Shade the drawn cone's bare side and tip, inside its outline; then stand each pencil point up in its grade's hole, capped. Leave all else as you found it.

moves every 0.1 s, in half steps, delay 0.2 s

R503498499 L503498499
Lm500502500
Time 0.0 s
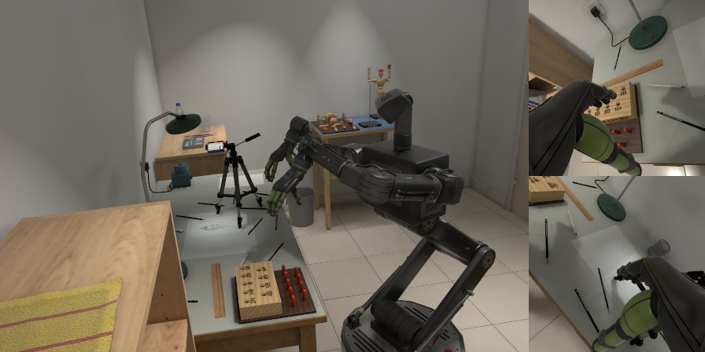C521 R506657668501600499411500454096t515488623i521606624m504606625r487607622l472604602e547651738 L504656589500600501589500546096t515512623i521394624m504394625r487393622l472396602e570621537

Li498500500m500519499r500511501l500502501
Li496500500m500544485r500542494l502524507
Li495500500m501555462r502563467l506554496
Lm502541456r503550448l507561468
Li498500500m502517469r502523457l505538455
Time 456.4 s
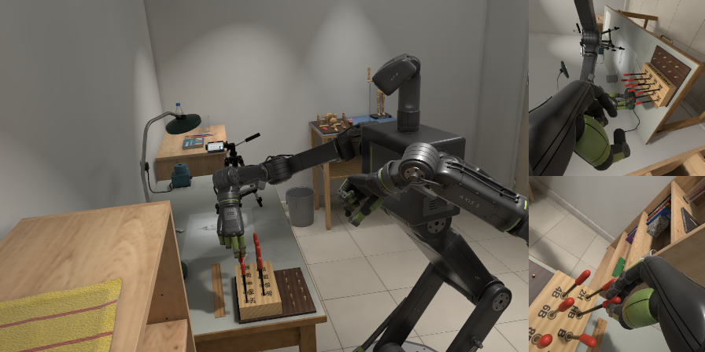C521 R469661522500600500512500401003t514537624i524554625m506556625r490543556l478542551e501629609 L536611466433574497504499400010t518471606i518436608m507456574r490460566l479461560e628608424

R501506503
R501504503
R503502504
R503502504
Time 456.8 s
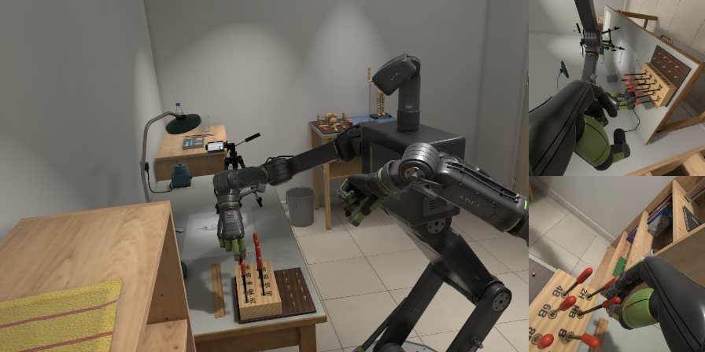C521 R469663522500600500512500401003t514537624i524554625m506556625r490543556l478542551e501630609 L536611466433574497504499400010t518471606i518436608m507456574r490460566l479461560e628608424

R501502503
R501504503
R501504503
R501498503
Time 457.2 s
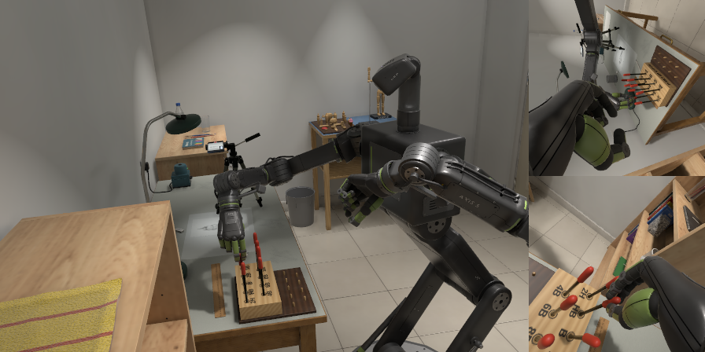C521 R469663522500600500512500401003t514537624i524554625m506556625r490543556l478542551e501630609 L536611466433574497504499400010t518471606i518436608m507456574r490460566l479461560e628608424

hold
hold
hold
hold
hold
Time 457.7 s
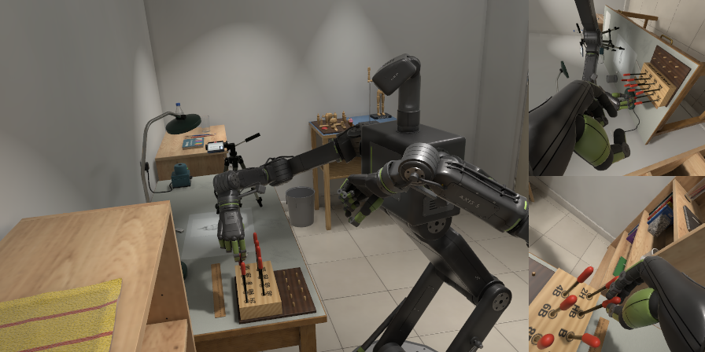C521 R469663522500600500512500401003t514537624i524554625m506556625r490543556l478542551e501630609 L536611466433574497504499400010t518471606i518436608m507456574r490460566l479461560e628608424

Rt501510496i499495498m500494497
Rt500503499i500498499m500498499
Rt500499500i500501500m500501500
Rt500497500i500504500m500503500
Rt500496500i500505500m500505500
Rt501491500i500512500m500510500r500498503l500499501
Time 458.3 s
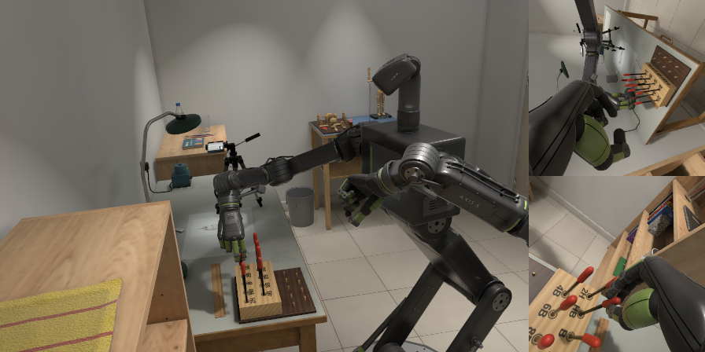C521 R469663522500600500512500401007t514535624i524556625m506558625r490543556l478542551e501630609 L536611466433574497504499400010t518471606i518436608m507456574r490460566l479461560e628608424

Rt501493500m500508500r500499503l501498505
Rt501496500i500506500m500504500r500498506l500499504
R503496504l500499503
R503486504l500500502
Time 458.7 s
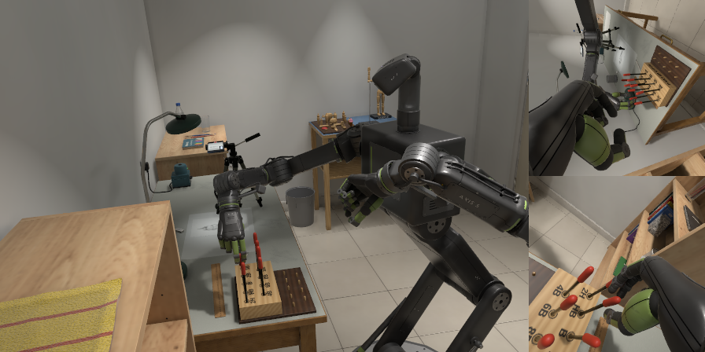C521 R469664522500600500512500401024t515527624i524567625m506567625r490542560l478540555e501630609 L536611466433574497504499400010t518471606i518436608m507456574r490460566l479461560e628608424

R501478503r500500502
R502468501r500500502l501500502
R502462505t500493500i500507500m501507500r500500502
R508460526496500498500t500482500i500518500m501518500r500500502l500500502
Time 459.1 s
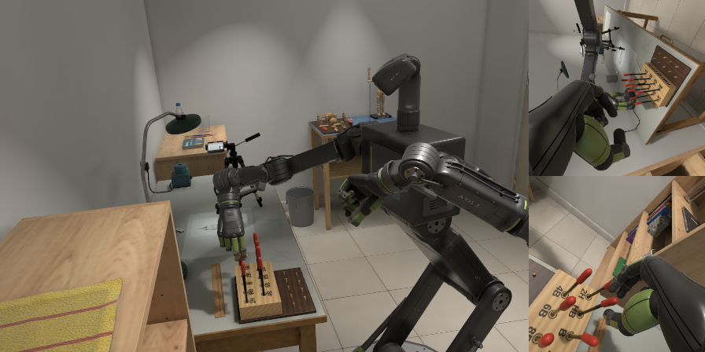C521 R469661522500600500512500401024t515527624i524567625m506566625r490541563l478540557e501630609 L536611466433574497504499400010t518471606i518436608m507456574r490460566l479461560e628608424

R517462553495500497500m500517500l500500502
R528470585493498497500t500489500i500510500
R537482607493494497500
R543486614495492497500
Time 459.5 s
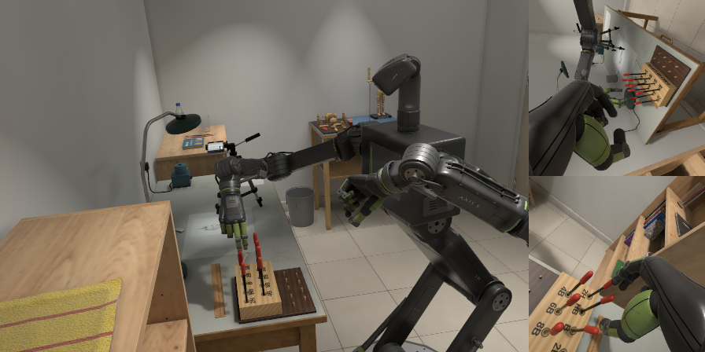C521 R472652532501600497512497401058t515511624i524584625m506584625r490541565l478539559e502628620 L536611466433574497504499400010t518471606i518436608m507456574r490460566l479461560e628608424

R547486614496490498500
R550494613500486500500
R548508612502486501500e551490598
R543528609503490504500
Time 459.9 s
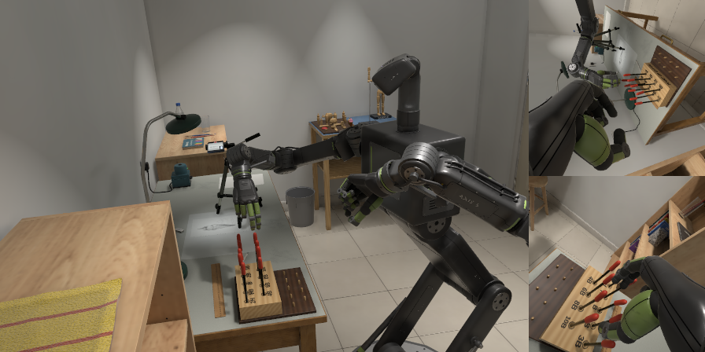C521 R482650557502600494520494402060t515509624i524584625m506585625r490541565l478539559e510630643 L536611466433574497504499400010t518471606i518436608m507456574r490460566l479461560e628608424

R537542609501494503500
R533554607502496501500
R528558602504498502500
R524552589504498500500
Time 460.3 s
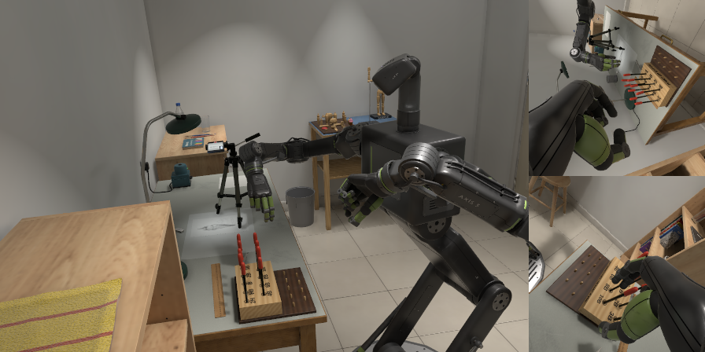C521 R490659580500600495525496403060t515509624i524584625m506585625r490541565l478539559e526627663 L536611466433574497504499400010t518471606i518436608m507456574r490460566l479461560e628608424

R521544577505500498500
R516536559
R512526544504500500500
R507514523
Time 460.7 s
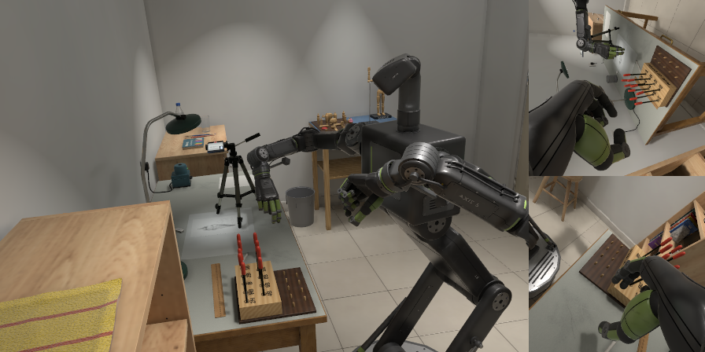C521 R494669596500600498525498403060t515509624i524584625m506585625r490541565l478539559e536621672 L536611466433574497504499400010t518471606i518436608m507456574r490460566l479461560e628609424

hold
hold
R500498500
hold
hold
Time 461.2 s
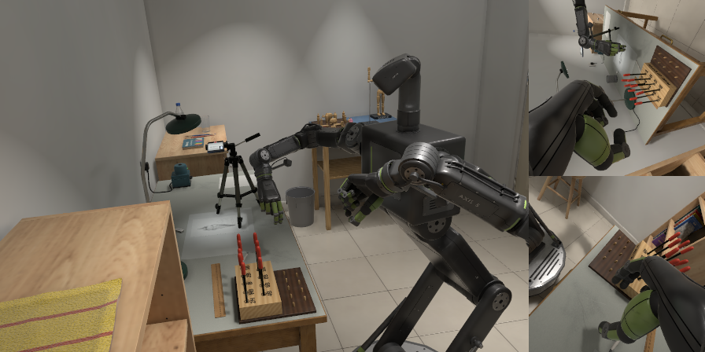C521 R495672600500600499525499403060t515509624i524584625m506585625r490541565l478539559e540618675 L536611466433574497504499400010t518471606i518436608m507456574r490460566l479461560e628609424

hold
R501498498
hold
hold
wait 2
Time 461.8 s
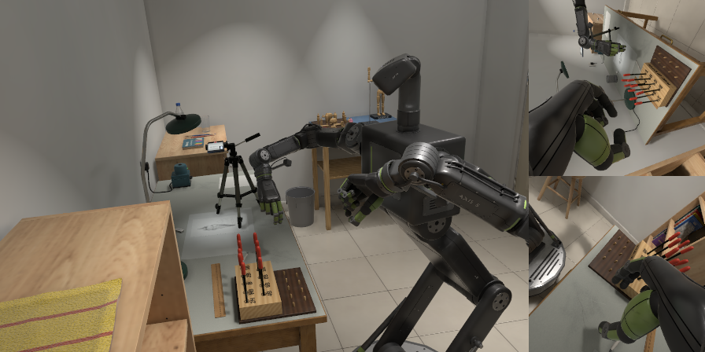C521 R495672600500600499525500403060t515509624i524584625m506585625r490541565l478539559e540618675 L536611466433574497504499400010t518471606i518436608m507456574r490460566l479461560e628609424

hold
hold
hold
hold
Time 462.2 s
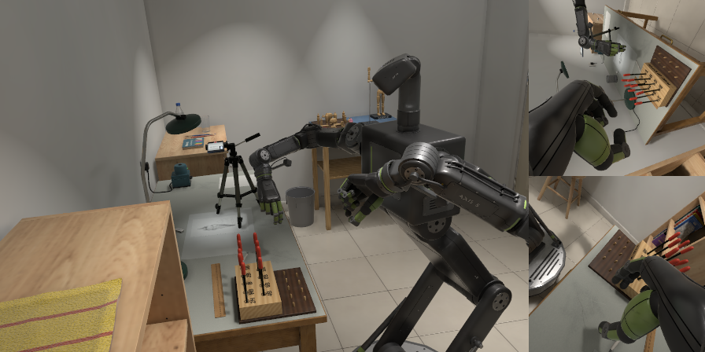C521 R495671600500600499525500403060t515509624i524584625m506585625r490541565l478539559e540618675 L536611466433574497504499400010t518471606i518436608m507456574r490460566l479461560e628609424

hold
hold
hold
hold
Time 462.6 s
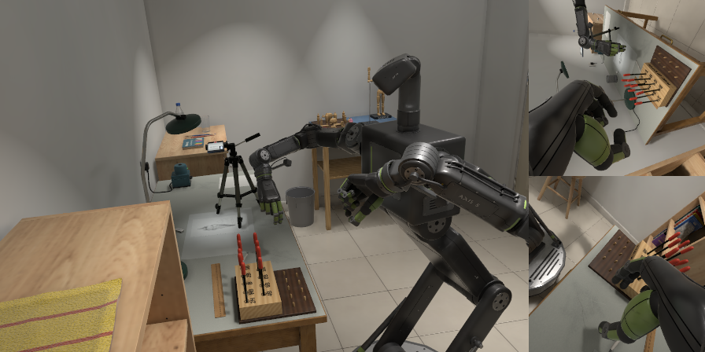C521 R495671600500600499525500403060t515509624i524584625m506585625r490541565l478539559e540618675 L536611466433574497504499400010t518471606i518436608m507456574r490460566l479461560e628609424

done
